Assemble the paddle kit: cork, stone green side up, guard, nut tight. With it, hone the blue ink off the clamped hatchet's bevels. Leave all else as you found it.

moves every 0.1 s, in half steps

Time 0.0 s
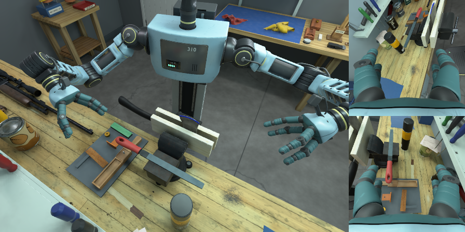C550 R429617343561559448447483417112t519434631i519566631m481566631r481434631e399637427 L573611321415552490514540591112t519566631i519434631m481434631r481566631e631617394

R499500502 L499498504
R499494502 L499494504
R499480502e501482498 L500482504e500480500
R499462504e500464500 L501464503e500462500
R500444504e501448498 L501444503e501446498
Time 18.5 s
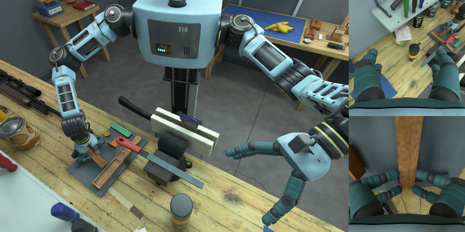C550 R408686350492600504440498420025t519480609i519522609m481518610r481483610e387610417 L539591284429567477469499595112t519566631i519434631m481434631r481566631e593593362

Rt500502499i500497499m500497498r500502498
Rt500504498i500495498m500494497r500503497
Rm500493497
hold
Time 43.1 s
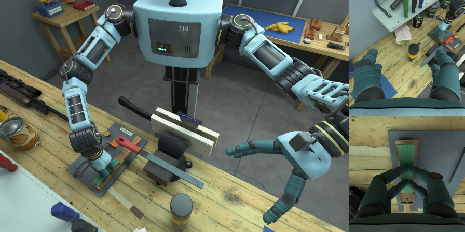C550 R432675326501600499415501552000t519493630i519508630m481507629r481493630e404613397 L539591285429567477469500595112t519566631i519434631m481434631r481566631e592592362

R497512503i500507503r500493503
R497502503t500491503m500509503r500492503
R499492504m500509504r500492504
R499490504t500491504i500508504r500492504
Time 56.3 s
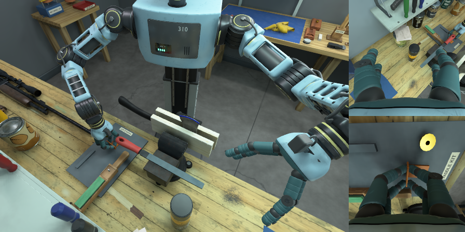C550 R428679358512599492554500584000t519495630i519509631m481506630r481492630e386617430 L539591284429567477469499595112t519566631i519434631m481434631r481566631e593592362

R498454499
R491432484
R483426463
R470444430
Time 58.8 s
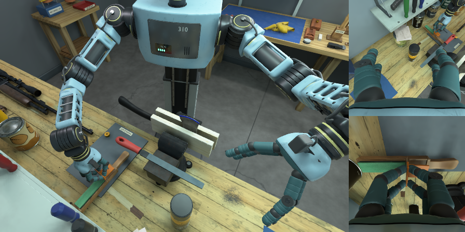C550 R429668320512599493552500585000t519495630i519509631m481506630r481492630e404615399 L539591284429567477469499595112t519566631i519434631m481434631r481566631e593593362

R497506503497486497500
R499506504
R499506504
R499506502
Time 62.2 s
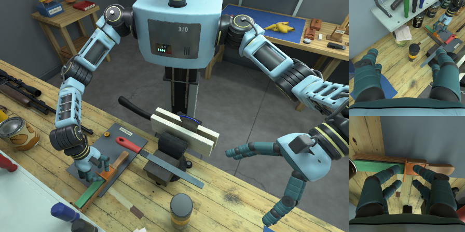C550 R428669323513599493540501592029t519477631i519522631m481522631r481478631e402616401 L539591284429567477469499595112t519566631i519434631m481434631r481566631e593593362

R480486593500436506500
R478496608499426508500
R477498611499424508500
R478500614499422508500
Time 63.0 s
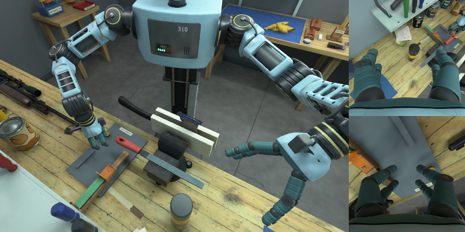C550 R422667357506600499457504590038t519473631i519527631m481527631r481473631e384610425 L539591284429567477469499595112t519566631i519434631m481434631r481566631e593592362

R500502603501422509500
R501502600500422506500
R502512591500428506500
R500522580500438506500
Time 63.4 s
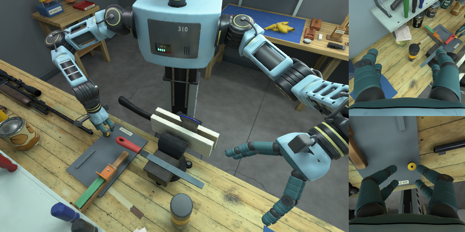C550 R422668373501600499423502564038t519473631i519527631m481527631r481473631e379604435 L539591285429567477469499595112t519566631i519434631m481434631r481566631e593592362

R500534554500460504500
R500540528
R500532511502492501500
hold
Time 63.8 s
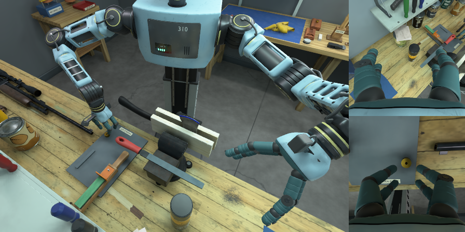C550 R422674378500600500415500553038t519473631i519527631m481527631r481473631e378603439 L539591284429567477469499595112t519566631i519434631m481434631r481566631e592592362

hold
hold
hold
hold
hold
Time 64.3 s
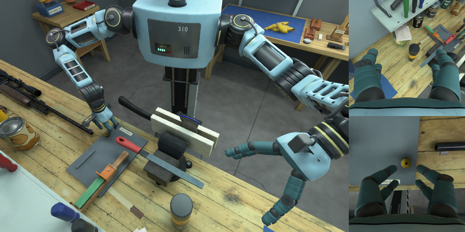C550 R422675378500600500415500552038t519473631i519527631m481527631r481473631e378603439 L539591284429567477469499595112t519566631i519434631m481434631r481566631e592592362

hold
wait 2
R502512501
R502522501
R502530501
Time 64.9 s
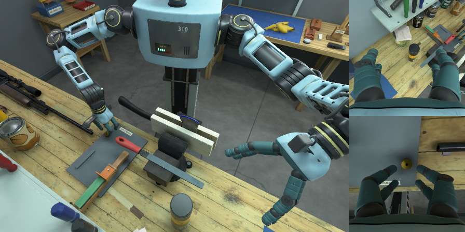C550 R422677378500600500415500552038t519473631i519527631m481527631r481473631e378604438 L539591284429567477469499595112t519566631i519434631m481434631r481566631e592592362

R499528502
R499526502
R499524502
R499516502
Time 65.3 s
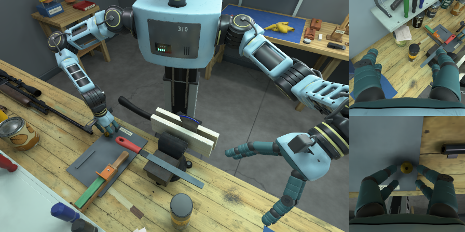C550 R422681378500600500415500552038t519473631i519527631m481527631r481473631e379606438 L539591284429567477469499595112t519566631i519434631m481434631r481566631e592592362

hold
R501502503
Rt500504500i500495500m500495500r500504500
hold
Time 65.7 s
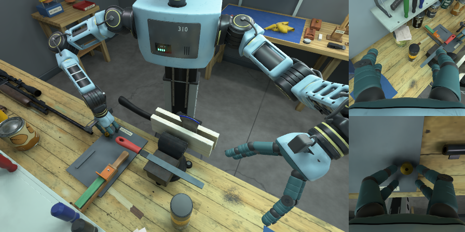C550 R422682378500600500415500552034t519475631i519525631m481525631r481475631e379606438 L539591284429567477469499595112t519566631i519434631m481434631r481566631e592592362

Rt500504500m500495500r500504500
Rt500504500i500495500m500495500r500504500
Rt500504500i500495500m500495500r500504500
Rt500504500i500495500m500495500r500504500
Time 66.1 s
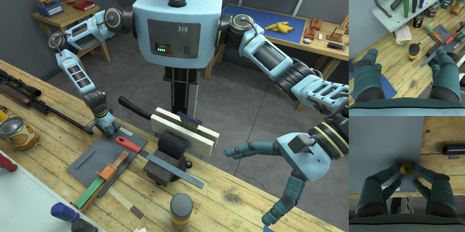C550 R422682378500600500415500552024t519480631i519520631m481519631r481479631e379606438 L539591284429567477469499595112t519566631i519434631m481434631r481566631e592592362

Rt500504500i500495500m500495500r500504500
Rt500499500i500501500m500495500r500504500
Ri500501500m500495500r500504500
Rm500495500r500504501
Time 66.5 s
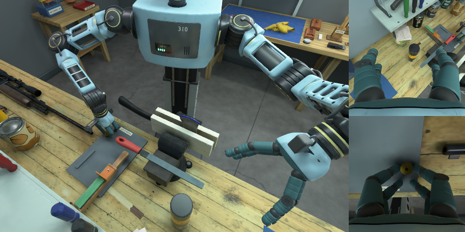C550 R422682378500600500415500552025t519479631i519520631m481514631r481484631e379606438 L539591284429567477469499595112t519566631i519434631m481434631r481566631e592592362

Rm500495500r500504500
Rm500495500r500504500
Rm500495500r500505500
Rm500495500r500505500
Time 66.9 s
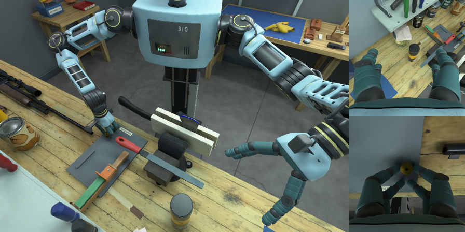C550 R422682378500600500415500552025t519479631i519520631m481508631r481488631e379606438 L539591284429567477469499595112t519566631i519434631m481434631r481566631e592592362

Rm500495500r500505500
Rr500505500
Rr500505500
Rt500502500i500496499m500496499r500503499
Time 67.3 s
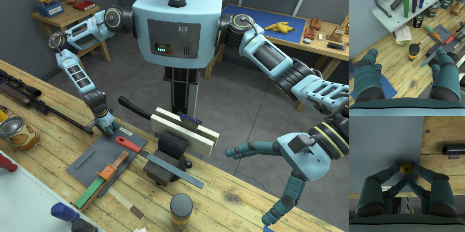C550 R422682378500600500415500552025t519479631i519520631m481506632r481492632e379606438 L539591284429567477469499595112t519566631i519434631m481434631r481566631e592592362

Rt500505499i500491497m500491496r500508496
Rt500504500i500494500m500498499r500504499
Rt500501499i500498499m500496498r500504498
Rt500504499i500493498m500491496r500509497
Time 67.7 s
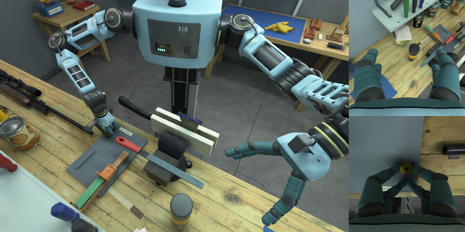C550 R422682378500600500415500552022t519480631i519518631m481505632r481493631e379606438 L539591284429567477469499595112t519566631i519434631m481434631r481566631e592592362

Rt500506498i500490496m500488494r500511495
hold
Rr500511495
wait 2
R499480502
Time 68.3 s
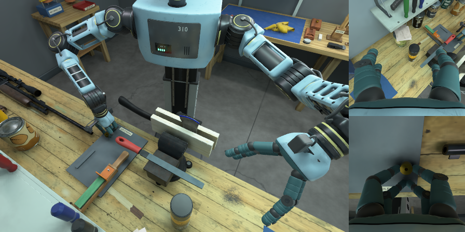C550 R422682378500600500415500552021t519481631i519517631m481505631r481493631e379606438 L539591284429567477469499595112t519566631i519434631m481434631r481566631e592592362

R500458500
R499432493
R497420480
R490436449
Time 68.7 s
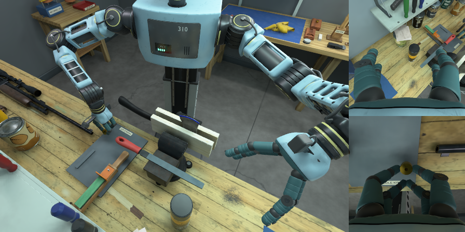C550 R422673377500600500415500552021t519481631i519517631m481505631r481493631e378603438 L539591284429567477469499595112t519566631i519434631m481434631r481566631e592592362

R485462414
R480486389
R484496379498500499500
R496498380
